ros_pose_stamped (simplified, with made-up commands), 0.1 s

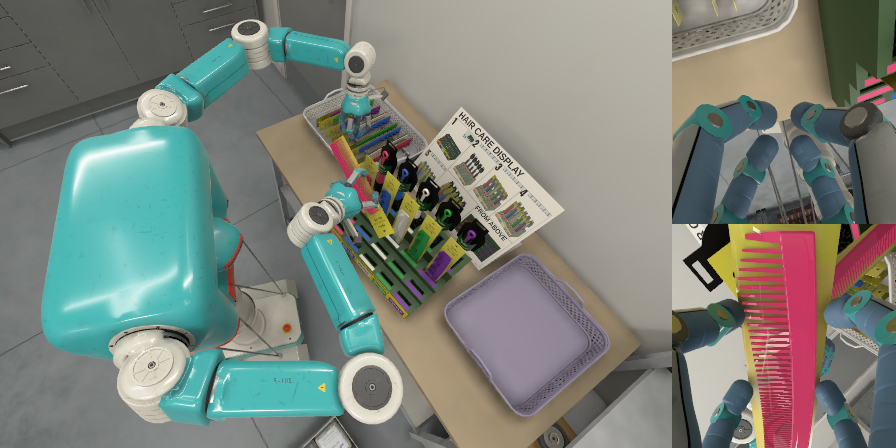R 455 52 328, 67 57 -47, -71 68 -17, 63, tips 0 -38 123, 39 0 123, 0 38 122, -38 0 122. L 515 309 233, -6 -26 -96, 81 -58 10, 16, tips 0 15 123, 15 0 123, 0 -14 123, -15 0 123. Base. Camera 276 -353 981, 14 44 -89, 97 -23 4
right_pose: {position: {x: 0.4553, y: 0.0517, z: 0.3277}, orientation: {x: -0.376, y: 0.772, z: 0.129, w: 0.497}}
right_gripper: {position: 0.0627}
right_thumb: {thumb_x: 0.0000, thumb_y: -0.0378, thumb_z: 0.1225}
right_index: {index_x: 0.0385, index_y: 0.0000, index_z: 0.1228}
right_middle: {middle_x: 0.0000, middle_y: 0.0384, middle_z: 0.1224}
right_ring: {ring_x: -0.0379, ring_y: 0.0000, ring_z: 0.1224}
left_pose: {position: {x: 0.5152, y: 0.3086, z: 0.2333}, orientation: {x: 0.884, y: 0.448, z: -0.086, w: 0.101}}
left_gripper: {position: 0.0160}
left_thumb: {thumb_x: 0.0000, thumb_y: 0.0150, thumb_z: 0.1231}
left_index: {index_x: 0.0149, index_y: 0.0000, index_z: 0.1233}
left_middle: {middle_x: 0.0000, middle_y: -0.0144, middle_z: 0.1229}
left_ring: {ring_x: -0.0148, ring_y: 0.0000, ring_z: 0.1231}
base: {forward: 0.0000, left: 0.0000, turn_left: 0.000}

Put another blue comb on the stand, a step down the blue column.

right_pose: {position: {x: 0.4465, y: 0.0627, z: 0.3062}, orientation: {x: -0.502, y: 0.667, z: -0.006, w: 0.550}}
right_gripper: {position: 0.0482}
right_thumb: {thumb_x: 0.0000, thumb_y: -0.0162, thumb_z: 0.1157}
right_index: {index_x: 0.0075, index_y: 0.0000, index_z: 0.1117}
right_middle: {middle_x: 0.0000, middle_y: 0.0068, middle_z: 0.1108}
right_ring: {ring_x: -0.0064, ring_y: 0.0000, ring_z: 0.1108}
left_pose: {position: {x: 0.5342, y: 0.3488, z: 0.1842}, orientation: {x: 0.870, y: 0.486, z: -0.053, w: 0.058}}
left_gripper: {position: 0.0158}
left_thumb: {thumb_x: 0.0000, thumb_y: 0.0156, thumb_z: 0.1227}
left_index: {index_x: 0.0150, index_y: 0.0000, index_z: 0.1232}
left_middle: {middle_x: 0.0000, middle_y: -0.0142, middle_z: 0.1229}
left_ring: {ring_x: -0.0153, ring_y: 0.0000, ring_z: 0.1228}
base: {forward: -0.0001, left: 0.0000, turn_left: 0.000}
